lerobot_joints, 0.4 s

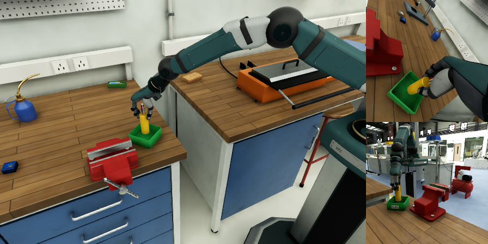R joints 47 57 65 21 0, 573 -531 971, 0 0 -100, 68 -73 0, 24, tips 15 26 124, 21 66 125, 4 65 125. Torso joints 703. Camera 768 220 1494, -36 -73 -59, -90 44 0
{"j1.pos": 47.1, "j2.pos": 57.3, "j3.pos": 65.2, "j4.pos": 20.8, "j5.pos": 0.0, "grip.pos": 25, "thumb_x.pos": 15.0, "thumb_y.pos": 26.3, "thumb_z.pos": 124.4, "index_x.pos": 20.6, "index_y.pos": 65.7, "index_z.pos": 125.2, "middle_x.pos": 3.8, "middle_y.pos": 65.5, "middle_z.pos": 125.4, "t1.pos": 703.1}

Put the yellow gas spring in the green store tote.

{"j1.pos": 47.1, "j2.pos": 60.5, "j3.pos": 64.7, "j4.pos": 17.5, "j5.pos": 0.2, "grip.pos": 10, "thumb_x.pos": 15.9, "thumb_y.pos": 42.9, "thumb_z.pos": 120.0, "index_x.pos": 20.3, "index_y.pos": 55.4, "index_z.pos": 122.3, "middle_x.pos": 4.6, "middle_y.pos": 59.2, "middle_z.pos": 123.0, "t1.pos": 703.3}
